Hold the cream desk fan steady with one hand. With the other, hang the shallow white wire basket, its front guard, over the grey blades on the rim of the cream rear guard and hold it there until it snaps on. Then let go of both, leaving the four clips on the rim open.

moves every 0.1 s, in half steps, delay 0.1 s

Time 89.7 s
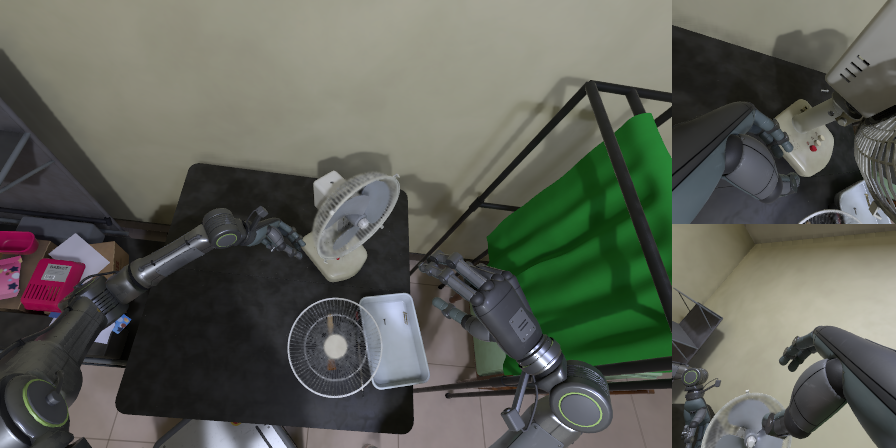C562 R559641295450563559459422548075t518509648i528602649m508602649r488547579l474546571e573687201 L501738348577551462497444417030t518468648i528420650m507419649r488452579l475454571e388716301

L491516429462494517500t501493498i499506498m500506498r500500498l500500499
L492516431464494516500t500498500i500501500m500501500r500500499l501500500
L490516431464494518500i500499500m500501500r500501500l501500500
L489518429464494518500r500500501l500500501
L491522429464494520500
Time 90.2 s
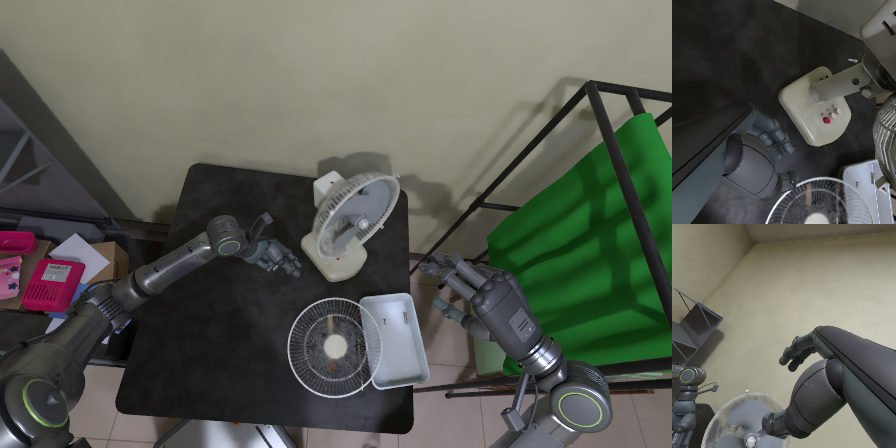C562 R559641295450563559459422548075t518509648i528602649m508602649r488547579l474546571e573687201 L499742335574549454509425434025t518466648i528423649m507423649r488453578l475454571e390719298

L493526426466494520500
L497532428470496520500
L503536429474496517500
L511540438480498515500
L516540450485498510500
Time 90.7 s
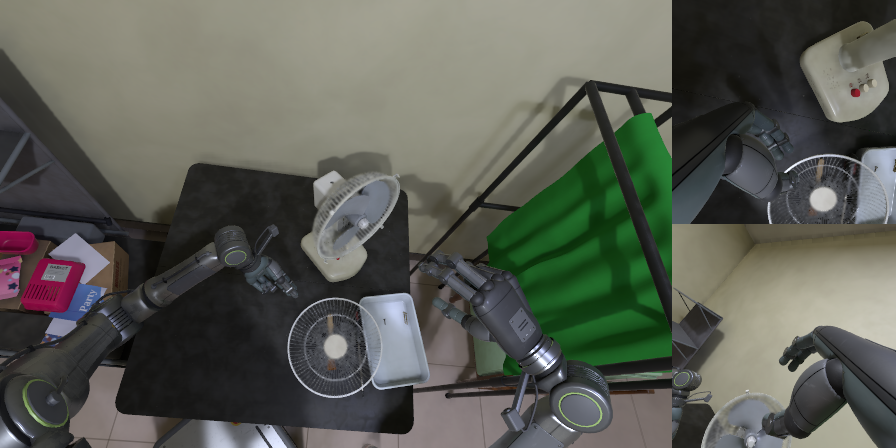C562 R559641295450563559459422548075t518509648i528602649m508602649r488547579l474546571e573687201 L499748321570547447521415452026t518466648i528422649m507423649r488452579l474454571e396723292

L516532464
L511520476497500504500
hold
hold
hold
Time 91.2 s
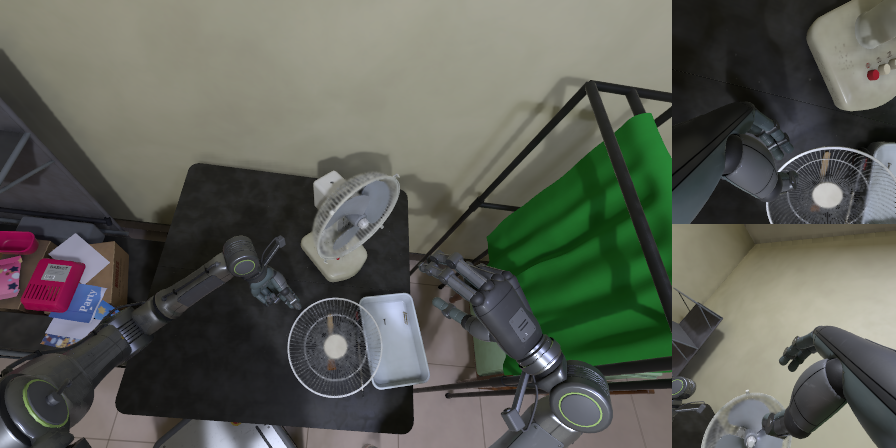C562 R559641295450563559459422548075t518509648i528602649m508602649r488547579l474546571e573687201 L501753315569547445525413457026t518466648i528422649m507423649r488452579l474454571e401727286

L500498498
L502500498
L507506493
L513516488
L518524482
L522530481
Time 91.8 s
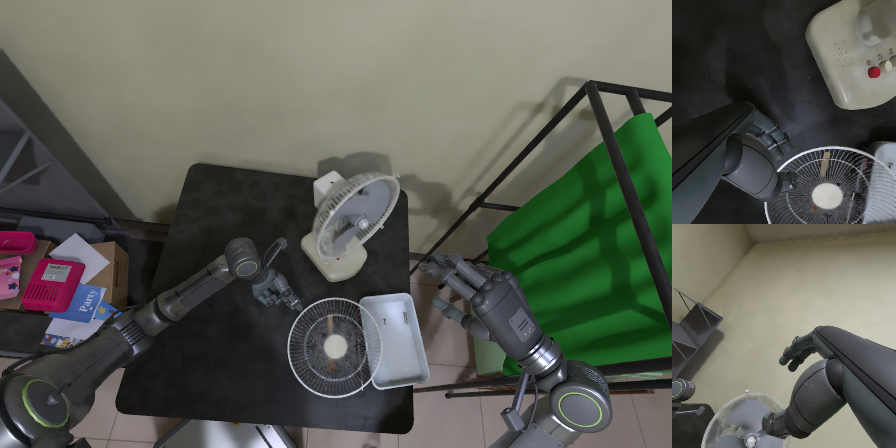C562 R559641295450563559459422548075t518509648i528602649m508602649r488547579l474546571e573687201 L502755314569547445525413457026t518466648i528422649m507423649r488452579l474454571e403728285

L522532479
L522532479
L520528481
L518524484
L513516488
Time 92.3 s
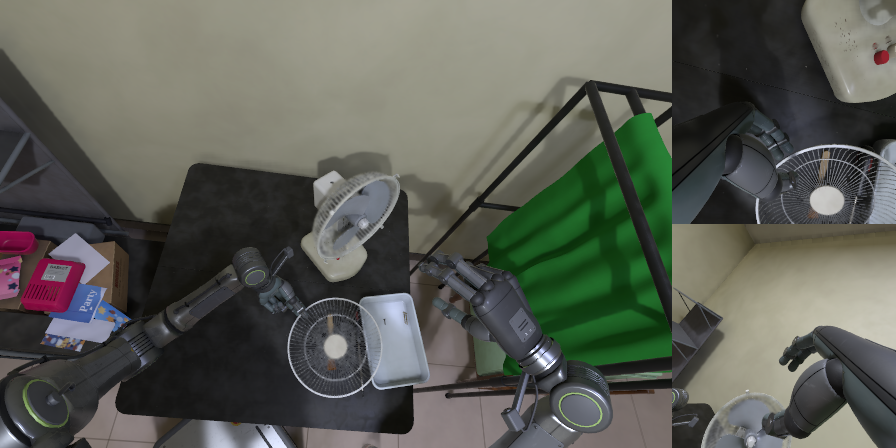C562 R559641295450563559459422548075t518509648i528602649m508602649r488547579l474546571e573687201 L506761311569547445525413457026t518466648i528422649m507423649r488452579l474454571e408731279

hold
hold
L500498496t500497500i500503500m500501500
Lt500494500i500506500m500505500
hold
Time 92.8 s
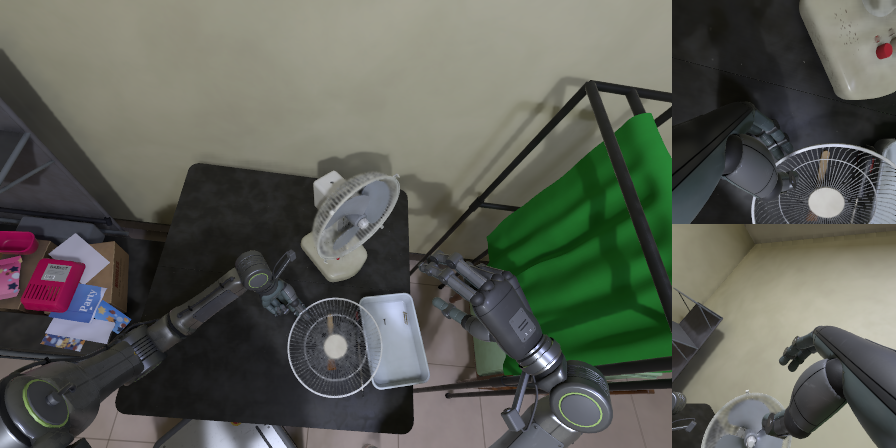C562 R559641295450563559459422548075t518509648i528602649m508602649r488547579l474546571e573687201 L508763310569547445525413457024t518465648i528423650m507423649r488452579l474454571e410732276

Lt500495500i500506500m500505500
Lt500495500i500506500m500499500
Lt500495500i500506500
Lt500495500
Lt500495500i500500499
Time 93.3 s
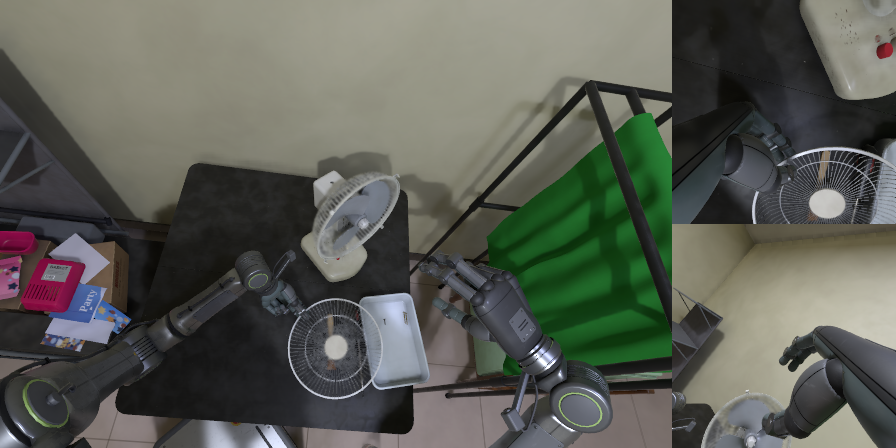C562 R559641295450563559459422548075t518509648i528602649m508602649r488547579l474546571e573687201 L508763310569548445525413457010t518457648i528432650m507425649r488452579l474454571e410732276

Lt500495500
Lt500495500
Lt501492497i499506499m500504498r500500499l501500499
Lt502478490i497514496m499512495r500500497l501500497
Lt504465481i496522492m499518492r500500496
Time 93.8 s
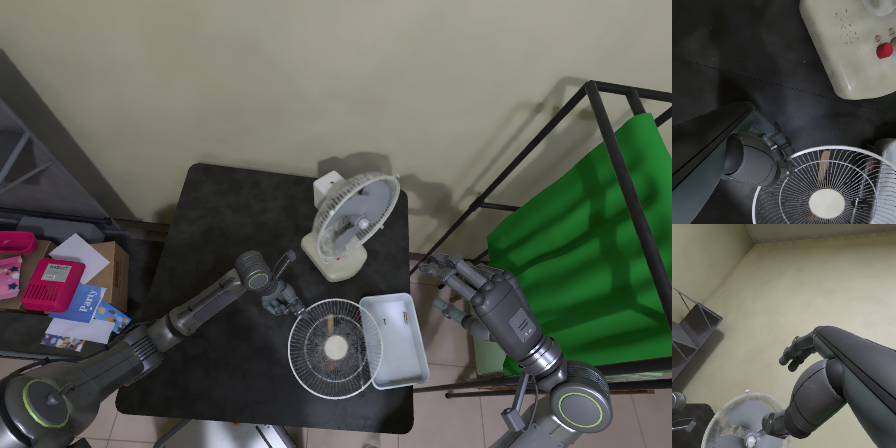C562 R559641295450563559459422548075t518509648i528602649m508602649r488547579l474546571e573687201 L508763310569548445525413457004t518451648i528432649m507427648r488452578l475454571e410732276

Lt505462479i496522490m499517492l501500497
Lt506462479i496521490r500500496l501499497
Lm499518492l501499497
Lt510465480i492515493r500500497l500499497
Lt511471486i492510496m499514494r500499497l500500497
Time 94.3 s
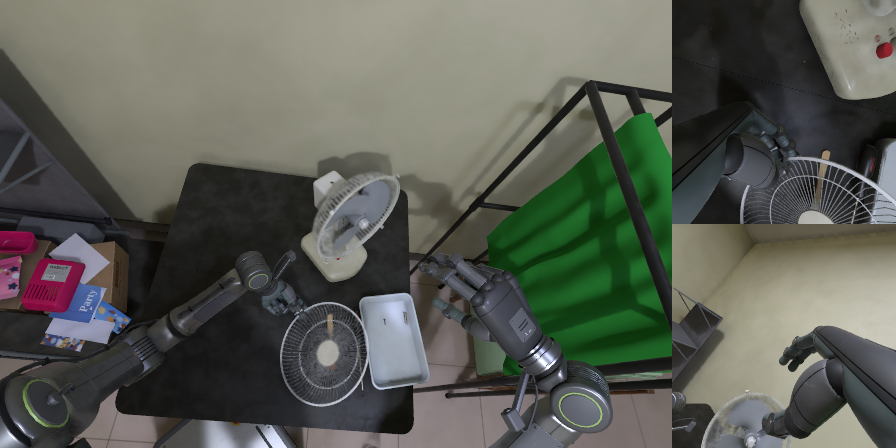C562 R559641295450563559459422548075t518509648i528602649m508602649r488547579l474546571e573687201 L508763310568548445525414457000t513447646i533440647m507430647r488452573l475453566e410732276

Lt511476489i493509496m499511495r500499497l500500497
Lt512476489r500499497l500499497
Lt513472486i497513494m500513494r500499497
L500482498500502498500t514466482i496517492m500516493
L504452498502504496500t514465480i496518491m499517492r499499498l500499499
